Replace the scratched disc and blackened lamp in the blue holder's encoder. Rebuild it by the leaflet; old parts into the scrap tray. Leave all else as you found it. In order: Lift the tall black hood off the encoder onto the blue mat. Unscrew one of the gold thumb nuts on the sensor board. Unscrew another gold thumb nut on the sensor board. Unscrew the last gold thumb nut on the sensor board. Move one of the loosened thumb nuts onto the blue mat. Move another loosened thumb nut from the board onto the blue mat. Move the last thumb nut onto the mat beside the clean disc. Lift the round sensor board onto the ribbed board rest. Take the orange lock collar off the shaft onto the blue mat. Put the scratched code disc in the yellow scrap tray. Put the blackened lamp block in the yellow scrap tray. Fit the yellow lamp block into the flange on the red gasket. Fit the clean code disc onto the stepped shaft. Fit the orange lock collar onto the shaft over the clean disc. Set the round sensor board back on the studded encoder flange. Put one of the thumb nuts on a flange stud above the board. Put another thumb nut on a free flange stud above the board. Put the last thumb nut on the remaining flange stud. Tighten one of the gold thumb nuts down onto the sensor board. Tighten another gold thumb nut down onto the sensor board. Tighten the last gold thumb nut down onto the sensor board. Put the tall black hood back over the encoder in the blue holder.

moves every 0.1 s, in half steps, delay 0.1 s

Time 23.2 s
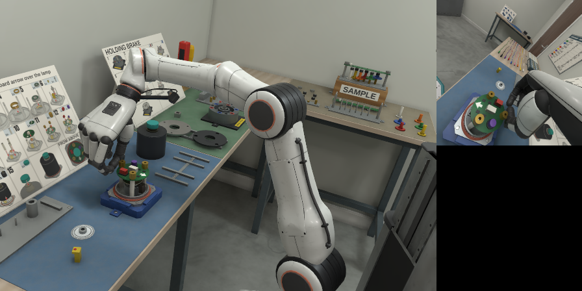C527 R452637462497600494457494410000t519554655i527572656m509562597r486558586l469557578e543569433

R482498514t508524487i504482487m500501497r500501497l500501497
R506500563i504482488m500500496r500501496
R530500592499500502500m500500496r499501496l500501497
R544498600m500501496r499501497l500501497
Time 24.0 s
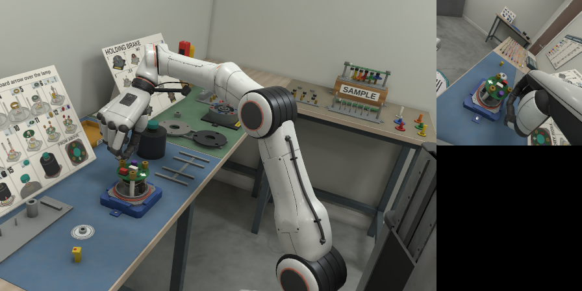C527 R459638482496600494457493410000t521557653i528571654m510564588r486560579l468559571e541574442

R479500428t502499500i499506502m500501497r499501497l500501498
R475500412t502501500i499510502m500500502r499501501l501500502
R477504411m499499507r500500505l501498505
R485500422m499498508r500499507l501498506
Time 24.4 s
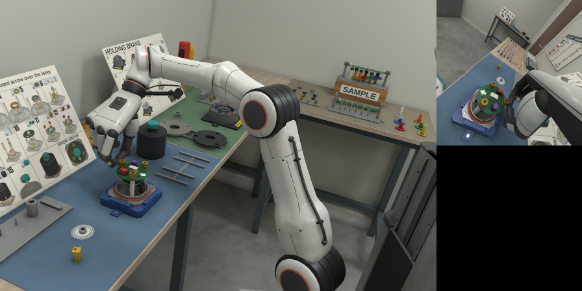C527 R454637469498600492457492410000t522553653i528574655m510564587r486561577l468560570e541571438

R479498442t504510496i501493496m500498507r500498506l501498505
R475498473t506519491i503484491m500499503r500499503
R484498511t507524488i504480488m500500499r500500499l501500500
R508498559m500501497r500501497l501501498
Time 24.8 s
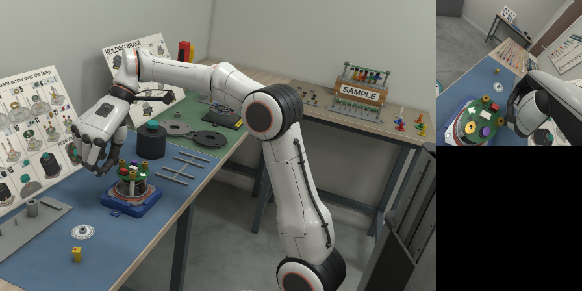C527 R449637461498600494457494410000t522557652i527572653m509562594r486559584l469558576e541569432

R530498592m500501497r500501496l501501497
R544500600t506521489m500501497r500501497l500501498
R544500574t505517491i504486491m500501496r500501497l500501497
R536500525t504512494i502491494m500501496r500501497l500501497
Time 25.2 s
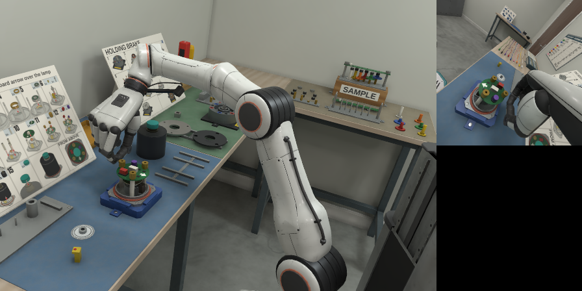C527 R456637480496600493457492410000t522558653i527572654m509564590r486561580l469559573e539574441

R520498479t503507496i502495497m500501496r500501497l500501497
R495496452t503502498i502499499m500501496r499501497l499501497
R478498432t502498501i500505502m500501497r499501497l499501498
R477498415t502499501i500508503m500499503r500500502l501500502
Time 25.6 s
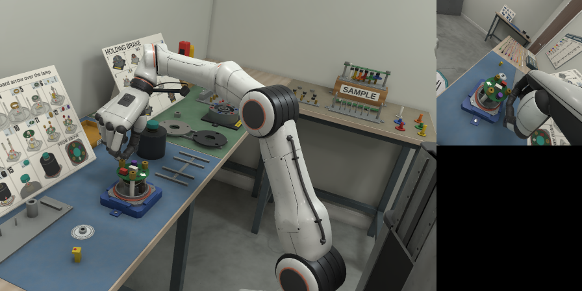C527 R457637478497600493456492411000t522554653i528570654m509565585r486562576l468560569e541573441

R482496423m500498507r500499505l502498505
R484498427t501503499i500499499m500498509r500498507l502497507
R478498441t505515493i502488493m500499507r500498505l501498505
R473498471t506522489i503481488m500500502r500499502l500500502
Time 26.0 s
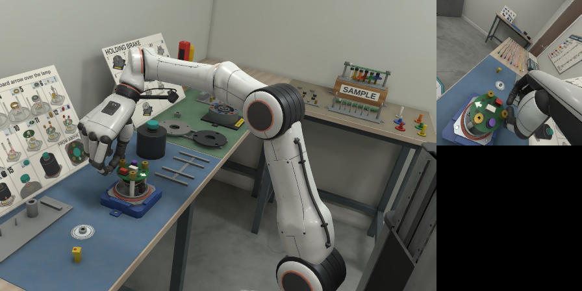C527 R452637462498600494457494410000t521554653i528574655m509563593r486560582l469558575e542569433

R484500511m500501497r500501497l500501498
R510500560t504512494i500489494l500501497
R531498590t504507496i502494496m500501496r500501496l500501497
R544498600t503502498i502498498m500501496r500501497l500501497
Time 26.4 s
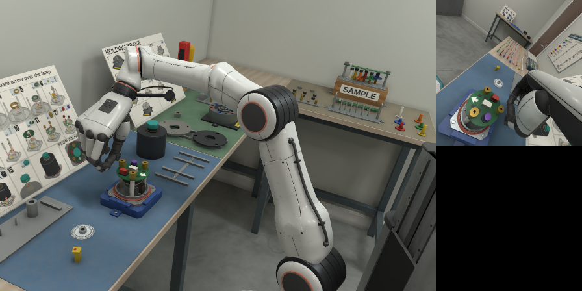C527 R451637469497600494457493410000t521558652i527572654m509564591r486560581l468559573e540571435

R544500574t502498501i501503501m500501496r500501497l500501497
R535500527t502495502i500505502r500502498l500501498
R517498480m500499503r500500502l501499502
R492498453t501500500i500501500m500498506r500498505l502498505
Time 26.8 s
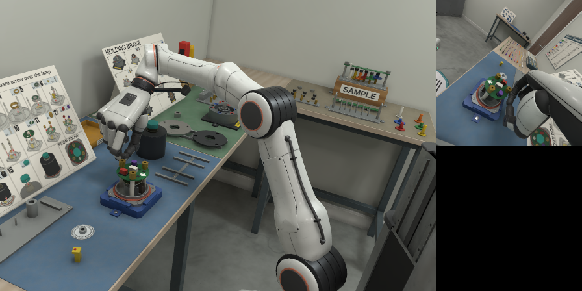C527 R459637482496600493457492410000t523554653i528574655m509565587r486562577l468560570e540574443

R478502432t502511494i502494496m500498507r500498506l502498506
R479500428t503520489i503485490m500499503r500499503l501499503
R487498440i503486491m500501498r499501498l500501498
R498498466t502512494i501489494m500500496r499501496
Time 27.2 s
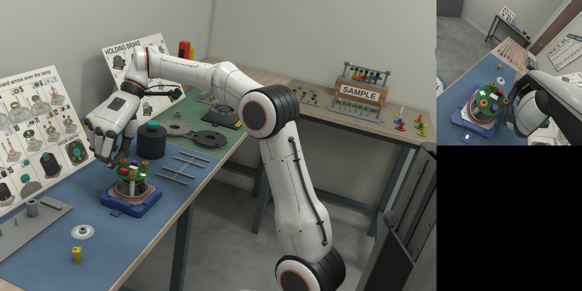C527 R454638470498600493457493410000t523558651i528571653m509563593r486560583l469558576e541571437

Rt504517490i504486491m500501496l500501497
Rt505518490i505485490m500501497r500501497l500501498
Rt505519490i504484490r500501498
Rr500501499
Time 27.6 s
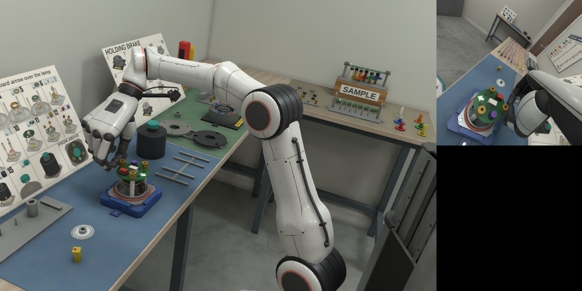C527 R454637468497600494457493410000t522558652i527572653m509564588r486561579l468559572e542570435

Rt505520490i504483490m500500501l501500501
hold
R499498483t505516492i504486492m500501498r499501498l500501499
R489498458t504511494i503490494m500501496r500501497l500501497
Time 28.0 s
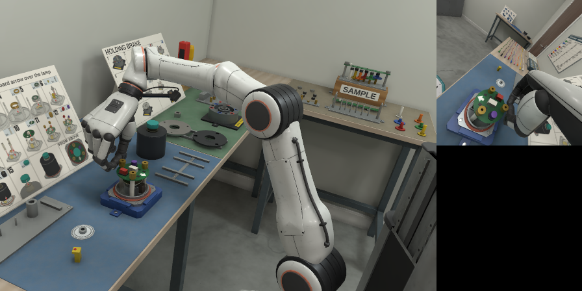C527 R454637468497600494457493410000t522558652i527572654m509564589r486562579l469560572e542570435

R479498450t503506496i502495497r500501497
R476498471t502501499i499499500m500501497r500501497l500501498
R486500510t501496501i495506503
R510500560t501496501i498504502m500499504r500500503l501499503
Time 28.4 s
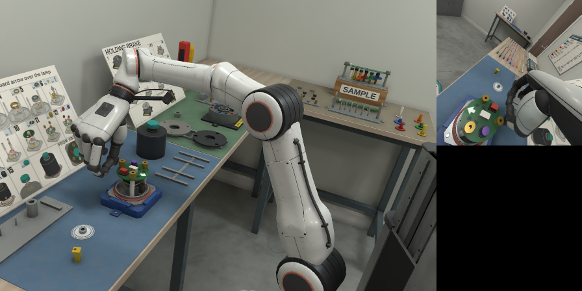C527 R449637461497600494457494410000t523557653i529573655m510566584r486562576l468561569e541569432

R531498590m500497508r500498506l502497506
R544498600t501507497i501493496m500497509r500497508l502497507
R544500574t502517492i502484491
R535500524t503521488i503481487m500500501r500500501l500500501
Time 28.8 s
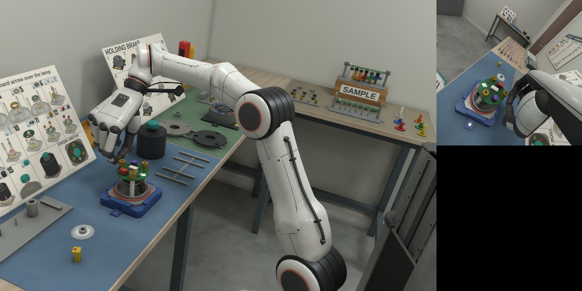C527 R456637480496600494457493410000t524557652i529573655m510563593r486559583l469558575e539574441

R517498480t503516491i503486490m500501496r500501496l500501497
R492496453t503510494i503491494
R477498439t502505497i502496497m500501496r500501496l500501497
R478500430t501500500i501500500m500501496r499501497l500501497
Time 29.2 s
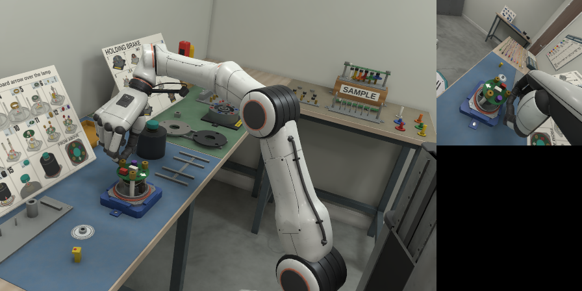C527 R456637477496600494456493410000t524558651i530572654m510563589r486560580l469559573e541572440

R487500426t500495502i497505503m500501496r499501497
R484496431t500495502i499503502m500500501r500501500l501500500
R475500445t502502498i501498498m500499506r500499504l501498504
R466500474t504515492i502486490m500499507r500499505
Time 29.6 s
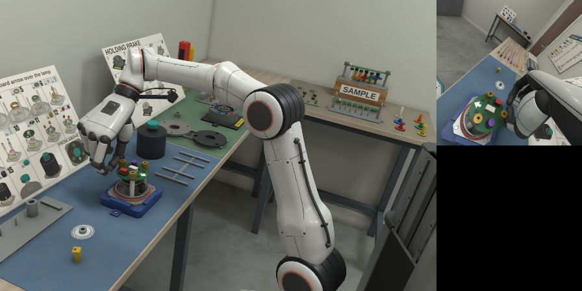C527 R452637463497600494457494410000t522554653i529576656m510564587r486561578l468560571e542569433

R470500495t505521489i503481488m500500503r500500502l501499502
R485498502t503516492i504486491m500501498r500502498l500501499
R498498499t500491504i500508504m499499508r500498507l501498505
Rt500495504i500507504m499498514r500496513l501497511
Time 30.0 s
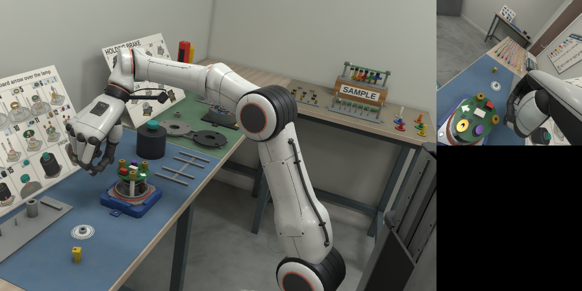C527 R447637461497600494457493410000t523558651i527572653m510564591r486561581l469559573e539571434

Rt500495503r500497512
R502486497500508500500
R508462491500522500500t501502500
R517452484500540500500
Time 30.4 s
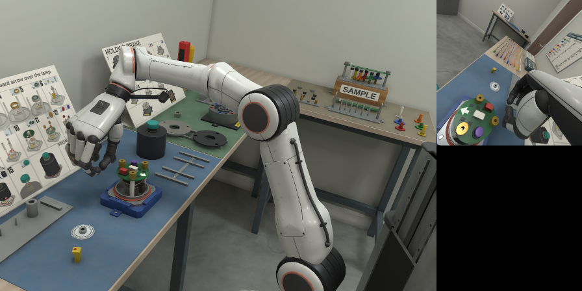C527 R447636461497600494453493412000t523553654i527579657m509562605r486557594l470555584e540570433

R524466480502558501500t501503500
R526484476501568503500t500502500i499505500
R529492473501572503500t500502500
R529500473502572501500t500502501i499505500
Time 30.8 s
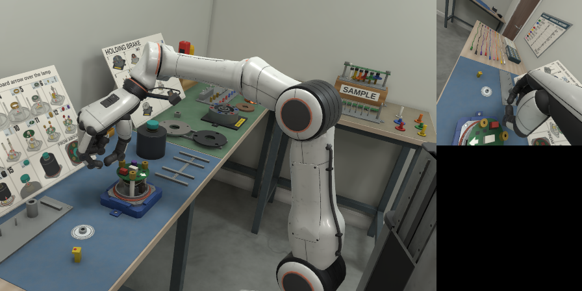C527 R451630457495600496419494441000t524556654i527582657m509562605r486557594l470555585e555562421

R529508473502570501500t500503501i499505500
R524520477501560503500t501504497i500497497m500500499r500500498l501500499
R517534484501542503500t502512492i502488492m500500496r500500496l501501496
R509538501502522501500t503519487i504481487m500500495r500500496
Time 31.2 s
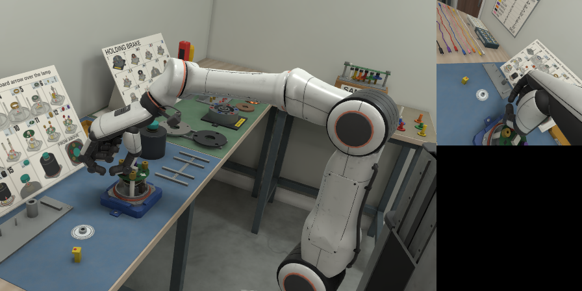C527 R456633452493600498401493486000t525560653i526584655m509562604r486557593l470555584e575558405

R501524524503510499500t503515491i503486491m500500495r500500496l501501496
R507508535t502509495i501491495m500500496r500500496l501501496
R534500526t501504498i499496498m500500496r500500496
R561500519t498499500i498499500m500500496r499501496l500501497
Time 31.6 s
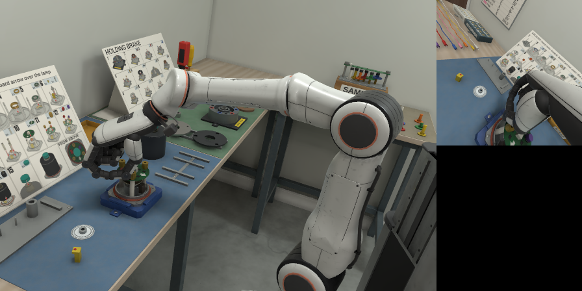C527 R457637455494600499400494493000t528566650i529581652m509562598r486557587l470557578e576558404

R578502522t496491502i498500502m500500496r499501496l500500497
R578504523t495488503i498505503m500500496r500501496l500501497
R572506521t495495502i500500501m500500496r500501496l500501497
R563506513t499507496i502487494m500501497r500502498
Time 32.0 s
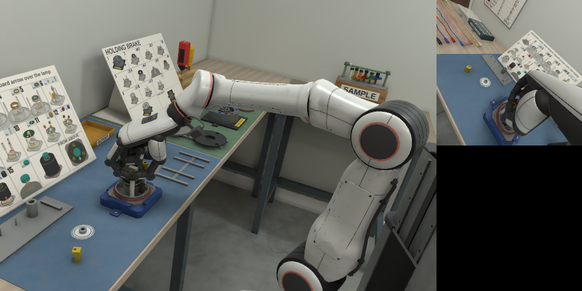C527 R472636457492600500401492493000t526559651i526591656m509562593r486558582l470558574e583559397

R546508498t502518490i503472486m500502498r499502499
R508504484t502515492i502479489r499502499
R449502476t502512494i501485493m500501499r499502499l500501499
R408500478i499486494
